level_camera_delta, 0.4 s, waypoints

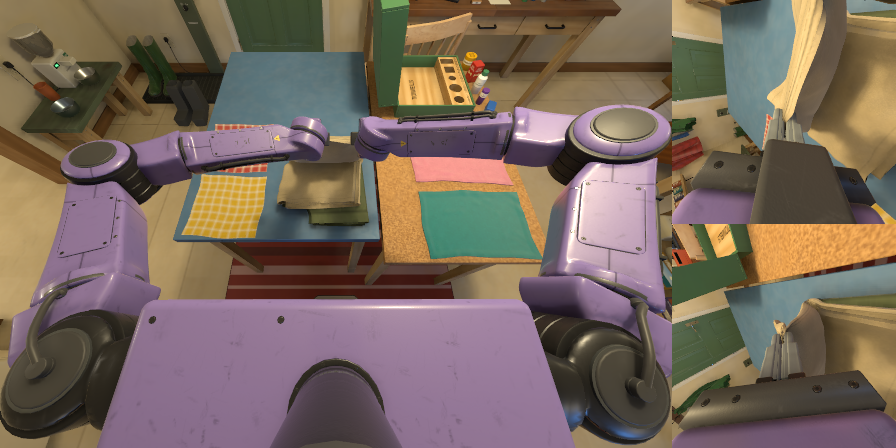R 83 506 505, -1 70 71, 1 71 -70, 4. L -63 506 503, 0 70 72, 0 72 -70, 7. Base. Head 0 66. Camera 1491, 0 91 41, 100 0 0

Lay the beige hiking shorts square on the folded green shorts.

R502595415522500500502 L502596416522500500501 B500500500
